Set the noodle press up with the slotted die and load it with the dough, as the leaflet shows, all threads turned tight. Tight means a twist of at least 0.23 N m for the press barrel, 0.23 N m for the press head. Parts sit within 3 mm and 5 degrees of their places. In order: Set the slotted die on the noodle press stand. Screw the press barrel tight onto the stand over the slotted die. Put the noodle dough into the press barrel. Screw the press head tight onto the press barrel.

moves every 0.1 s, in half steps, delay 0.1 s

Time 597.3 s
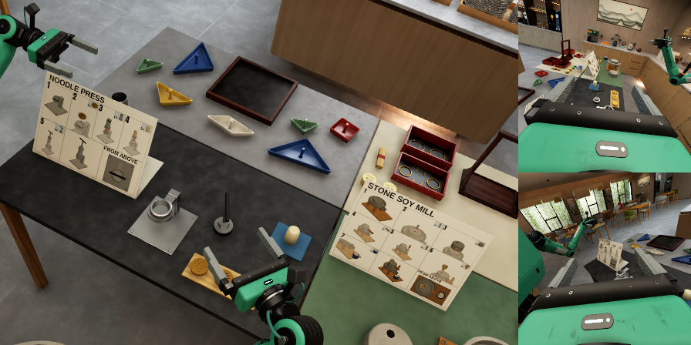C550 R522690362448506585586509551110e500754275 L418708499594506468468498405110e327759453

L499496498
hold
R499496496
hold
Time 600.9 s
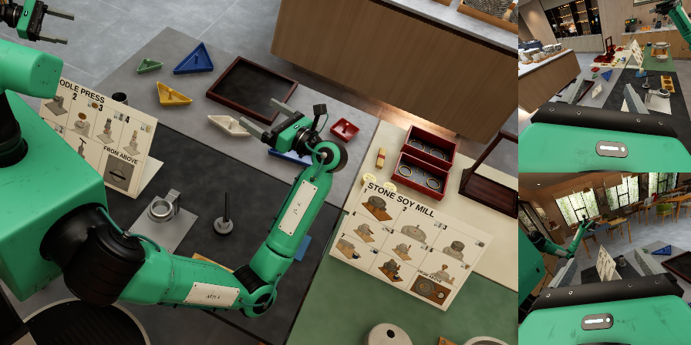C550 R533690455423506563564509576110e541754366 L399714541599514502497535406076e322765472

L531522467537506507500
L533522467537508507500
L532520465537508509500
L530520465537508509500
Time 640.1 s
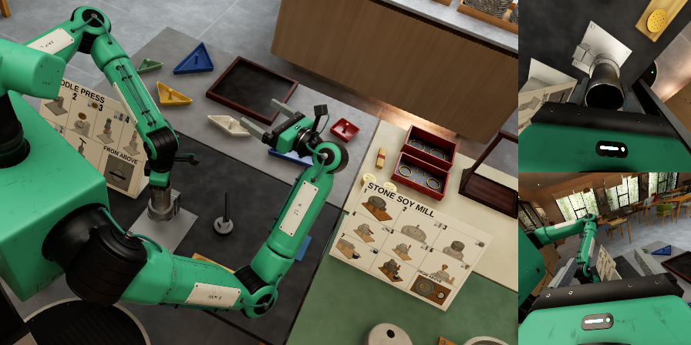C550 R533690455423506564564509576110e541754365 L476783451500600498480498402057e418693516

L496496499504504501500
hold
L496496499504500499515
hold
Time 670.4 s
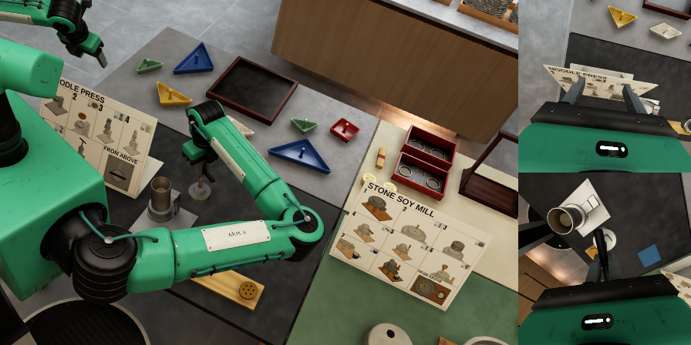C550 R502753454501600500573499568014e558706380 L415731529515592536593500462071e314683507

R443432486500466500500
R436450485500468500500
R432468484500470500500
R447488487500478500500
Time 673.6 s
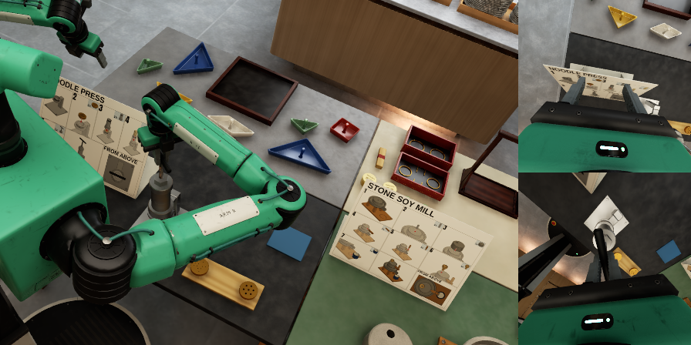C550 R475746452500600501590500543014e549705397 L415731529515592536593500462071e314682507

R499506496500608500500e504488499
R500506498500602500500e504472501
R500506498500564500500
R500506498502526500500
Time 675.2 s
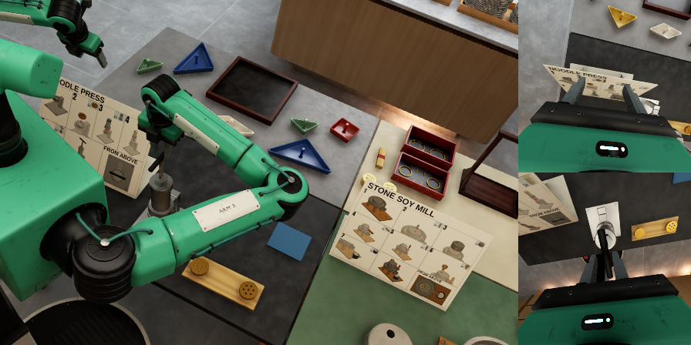C550 R475740456500600501591500458029e548699400 L415731529515592536593500462071e314682507

hold
hold
R502498493502500500472 L502494491502500500500
L501496496
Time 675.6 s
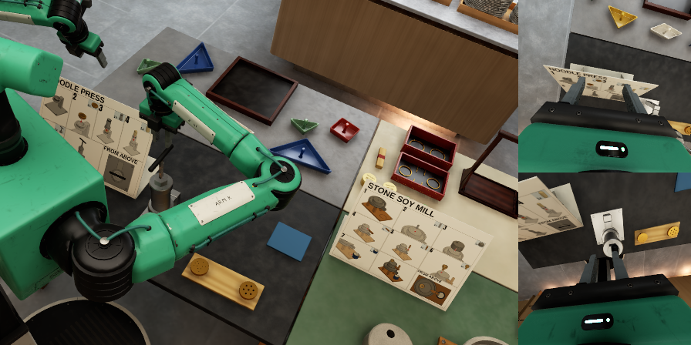C550 R474740464500600500591500458029e545698404 L415731529515592536593500462071e314682507

R500498498500500500500
hold
R500504498
R501526496
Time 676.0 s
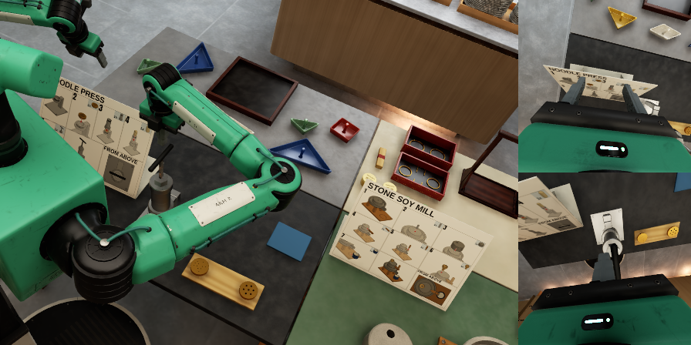C550 R474740464500600500591500458000e545698404 L415731529515592536593500462071e314683507

R501544496
R501534496
hold
hold
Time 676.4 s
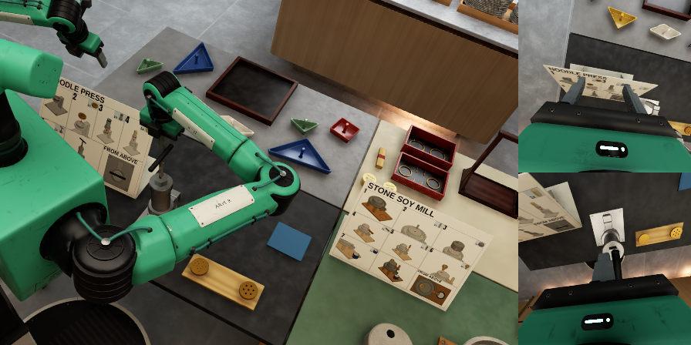C550 R475746463500600500591500458000e545702404 L415731529515592536593500462071e314683507

hold
R522498490
R545500482
R556500461
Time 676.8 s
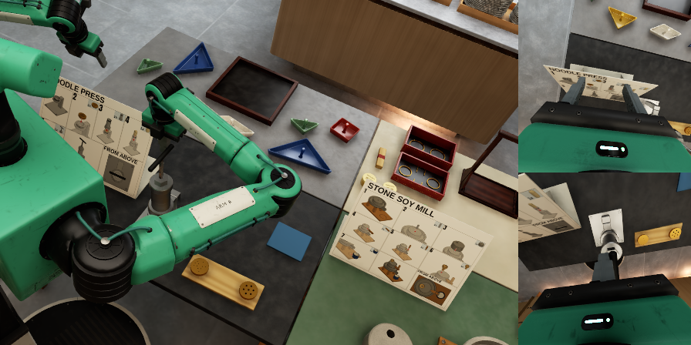C550 R477746463500600500591500458000e546702402 L415731529515592536593500462071e314683507

R551500440
R526500425
R496500420
R462500431 L497498497
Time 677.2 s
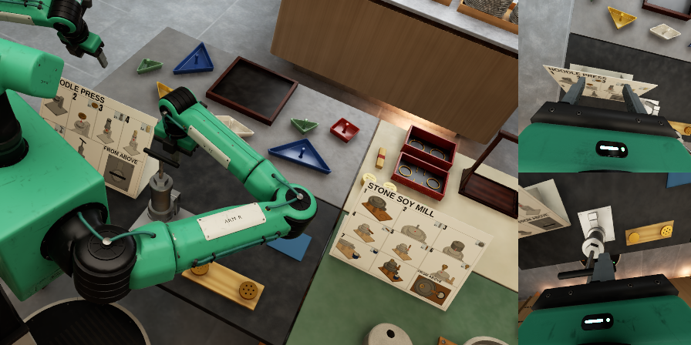C550 R485747450500600501591501458000e554702390 L416731529515592536593500462071e314683507

R438500450
R423500481e470498553
R422498512
R436498541
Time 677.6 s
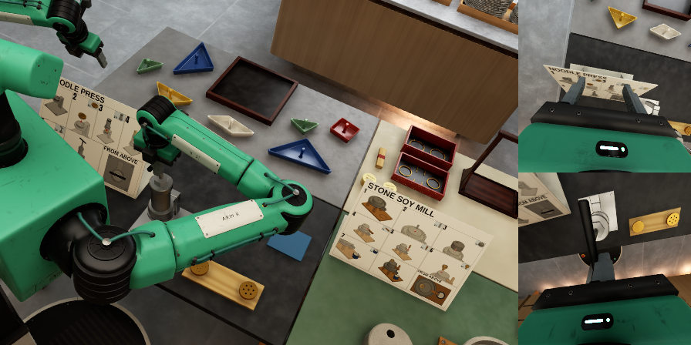C550 R472747443500600501591500458000e552703393 L415731529515592536593500462071e314683507

R458500562
R492500572
R522498571
R553498553
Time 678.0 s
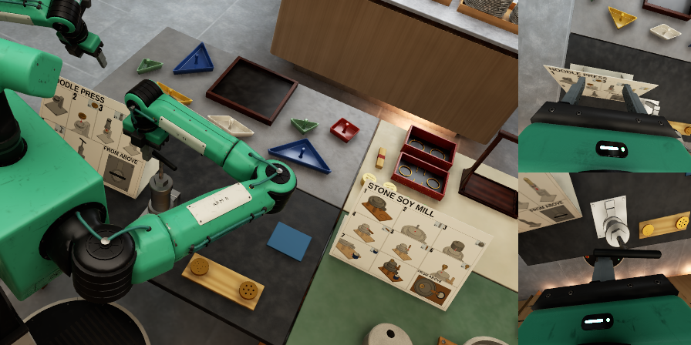C550 R466747457500600500591500458000e544702405 L415731529515592536593500462071e314683507

R571500529
R580500496
R572498467
R551498440
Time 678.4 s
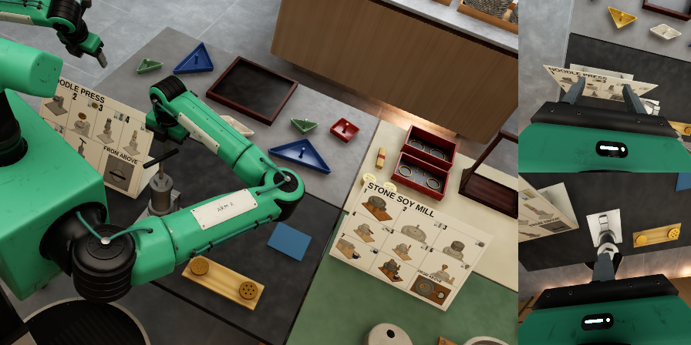C550 R480747461500600500591500458000e548702400 L415731529515592536593500462071e314682507

R526500423
R492500420
R461500429
R436500452
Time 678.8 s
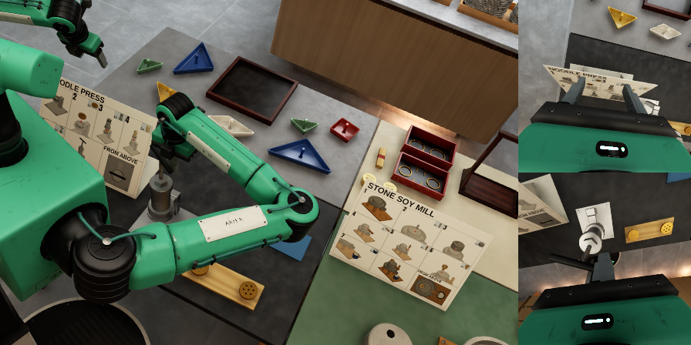C550 R482748445500600501591500458000e555703388 L415731529515592536593500462071e314683507

R423500481
R423500515
R435500544
R463498563
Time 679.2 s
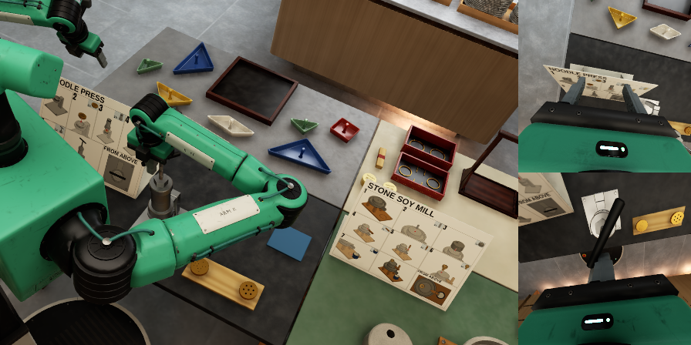C550 R468748445500600500591500458000e549704397 L415731529515592536593500462071e314683507

R492498572
R528498567
R553500554
R572500525
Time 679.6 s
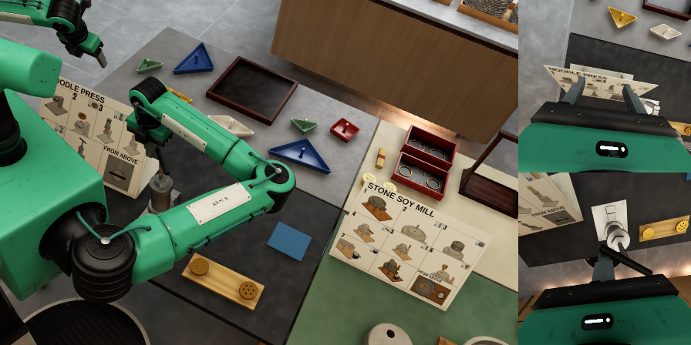C550 R469748460500600500591500458000e543703406 L415731529515592536593500462071e314682507

R580500496
R571498463
R552498437
R521500422
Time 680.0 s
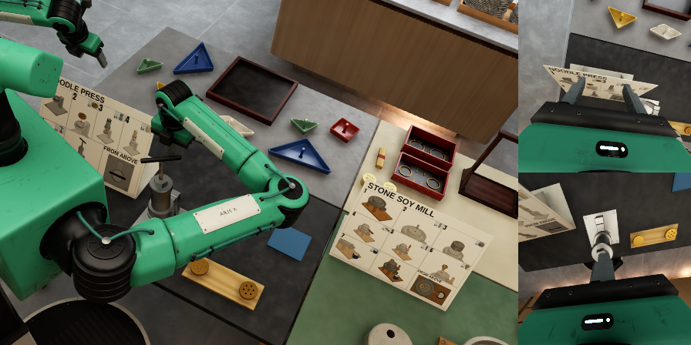C550 R484748458500600500591500458000e550703396 L415731529515592536593500462071e314682507

R490500420
R458500432
R436500452
R424500484
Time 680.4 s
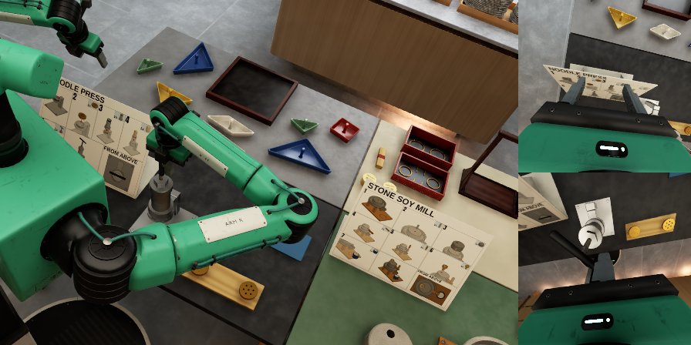C550 R480748444500600501591500458000e555704388 L415731529515592536593500462071e314683507

R425500513
R441500528
R463498532e474492542
R482498534e479492530
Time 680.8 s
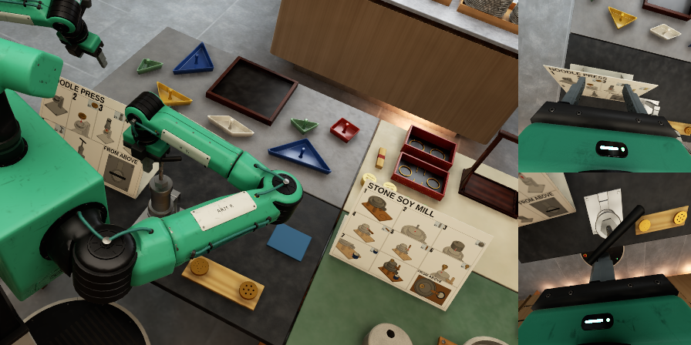C550 R466749448500600500591500458000e546704402 L415731529515592536593500462071e314683507

R492498533
R496498526
R499498519
R500498515
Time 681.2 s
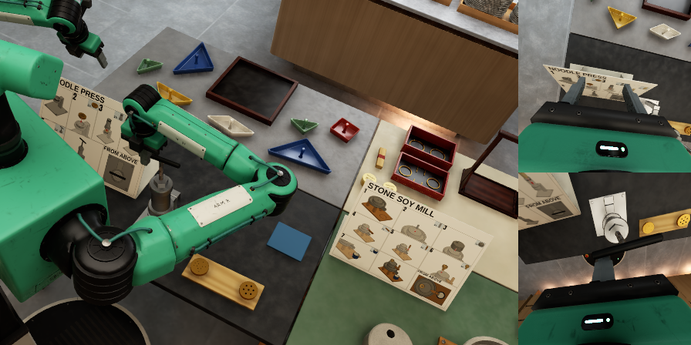C550 R465749452500600500591500458000e544703405 L415731529515592537593500462071e314683507

R503498512
hold
hold
R503498495
R501494487
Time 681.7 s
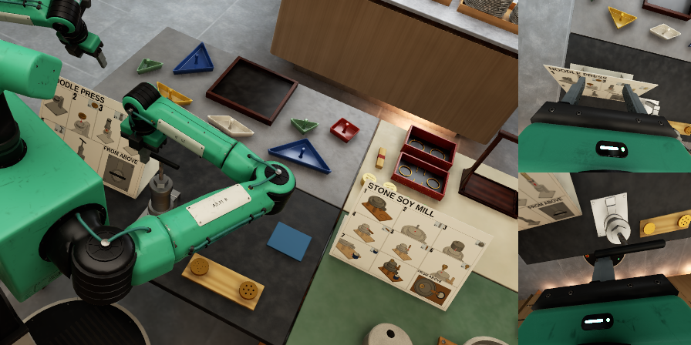C550 R464749453500600499591500458000e543703406 L415731529515592536593500462071e314683507

R500470485502498500500
R500444484506496500540
R500436477512486499540
R500444467518476499540
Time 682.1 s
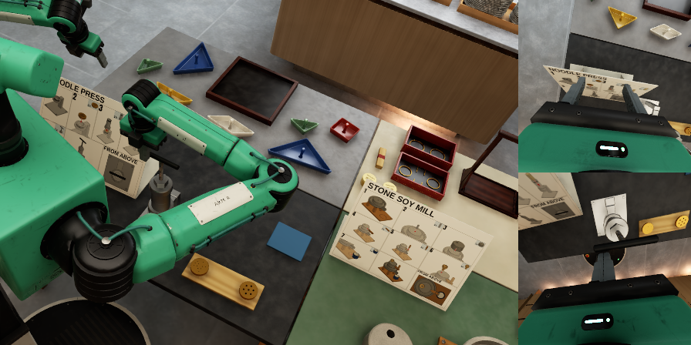C550 R464743452500600502591501459010e544700405 L415731530515592536593500462071e314683507

R501454463524472498540
R501460463524472496540
R501464465523472494540
R499464465523472494500
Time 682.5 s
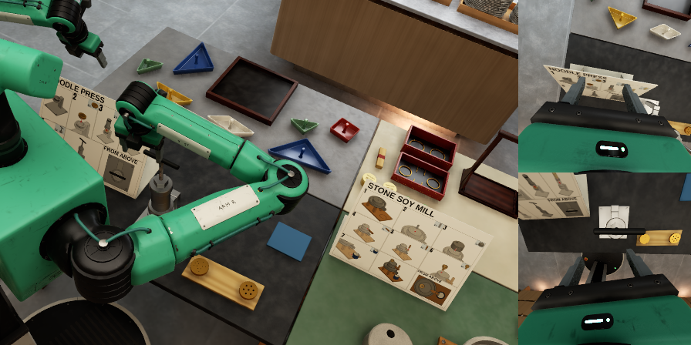C550 R464732444500598519598504480100e550693398 L415731529515592536593500462071e314683507

R500468469519476495500
R500474475515482496500
R500486485507490496500
R500494492
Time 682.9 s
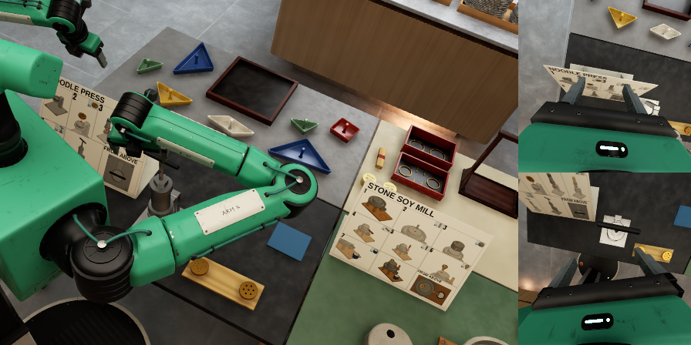C550 R464726438499595533600502496110e552690394 L415731529515592536593500462071e314683507

R500498498500500500500
hold
hold
hold
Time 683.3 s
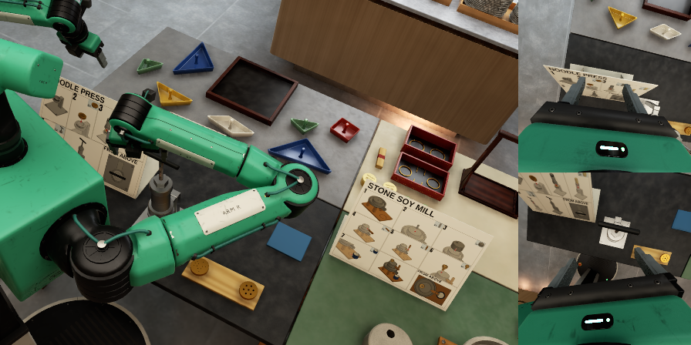C550 R464726438500595533600501497110e552690395 L415731529515592536593500462071e314683507

hold
hold
hold
hold
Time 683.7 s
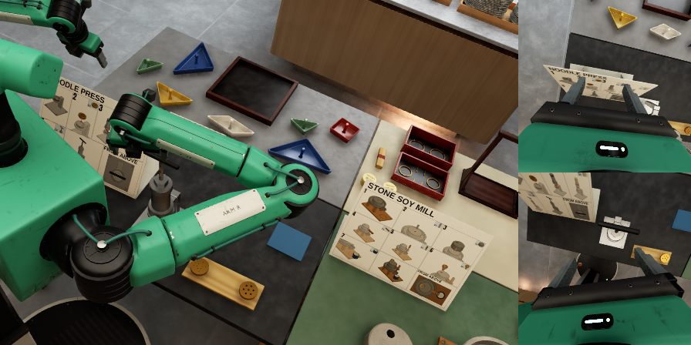C550 R464726438500595533600501497110e552690395 L415731529515592536593500462071e314683507

hold
hold
hold
hold
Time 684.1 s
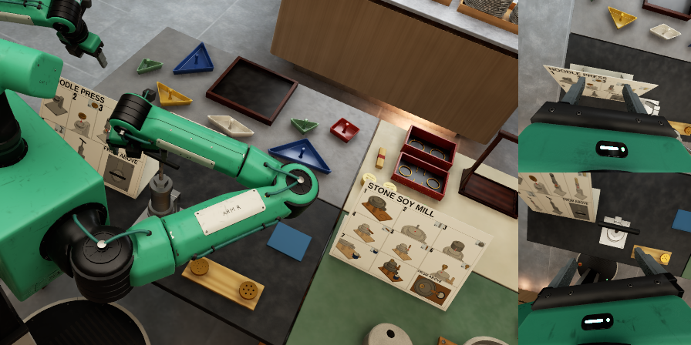C550 R464726438500595533600501497110e552690395 L415731529515592536593500462071e314683507

done
